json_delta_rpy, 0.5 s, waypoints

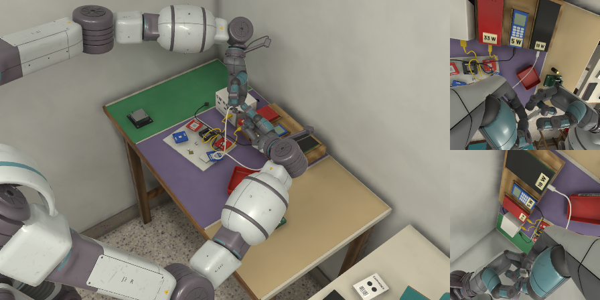R 752 7 264, -2 95 32, 18 32 -93, 8, tips 22 38 153, 23 78 155, 8 54 93. L 731 36 267, -72 -69 -7, -7 -2 100, 0, tips 24 -48 134, 28 -65 136, 9 -55 78. Base. Camera 87 -815 1234, 40 55 -74, 82 -58 1

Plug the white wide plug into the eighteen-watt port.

{"right": {"position": {"x": 0.0, "y": 0.2, "z": -0.1}, "grip": 0.00, "thumb": {"thumb_x": 0.1, "thumb_y": 9.9, "thumb_z": 0.1}, "index": {"index_x": 1.8, "index_y": -10.8, "index_z": 0.1}, "middle": {"middle_x": 0.0, "middle_y": 0.0, "middle_z": 0.1}}, "left": {"position": {"x": 0.0, "y": 0.3, "z": -0.2}, "thumb": {"thumb_x": 1.0, "thumb_y": -7.0, "thumb_z": -3.9}, "index": {"index_x": 1.0, "index_y": 7.0, "index_z": -3.9}, "middle": {"middle_x": 0.0, "middle_y": -0.1, "middle_z": 0.8}}, "base": {"forward": 0.1, "left": 0.0, "turn_left": 0.0}}
